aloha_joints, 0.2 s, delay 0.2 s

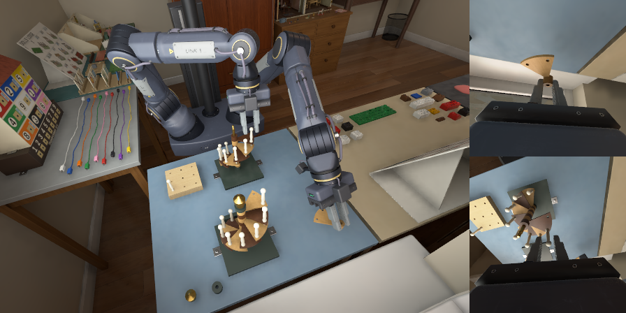R joints -24 37 34 76 -40 87 70, 443 45 944, 17 -3 -98, 17 98 0, 23. L joints -11 52 -2 59 -42 41 38, 745 166 822, 60 10 -80, -16 99 0, 18. Torso joints 329. Base. Camera 919 -126 1363, -67 16 -72, 32 94 -9
[-0.190, 0.909, -0.039, 1.032, -0.727, 0.711, 0.660, 0.16, -0.411, 0.641, 0.601, 1.330, -0.707, 1.521, 1.225, 0.21, 0.329, 0.000, 0.000, 0.000]

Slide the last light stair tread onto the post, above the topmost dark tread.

[-0.097, 0.719, 0.155, 1.262, -0.700, 0.662, 0.380, 0.00, -0.417, 0.634, 0.601, 1.304, -0.701, 1.548, 1.212, 0.21, 0.328, 0.000, 0.000, 0.000]
